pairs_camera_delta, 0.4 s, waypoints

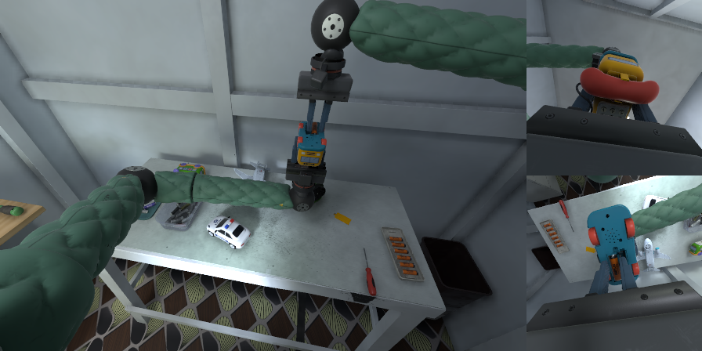R 132 -124 534, -1 76 65, -99 -11 11, 19. L 123 -86 562, 0 -77 -64, -99 -10 12, 57. Base. Head 9 39. Camera 689, 0 -77 -64

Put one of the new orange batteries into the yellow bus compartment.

R: position x=+0 y=-6 z=-5 rotation rx=-0.3 ry=+0.1 rz=-0.8 | L: position x=+0 y=+0 z=+0 rotation rx=-0.3 ry=+0.1 rz=+0.3 grip=-10 | base forward=+0 left=+0 turn_left=+0.0 | head pan=+0.4 tilt=-0.6
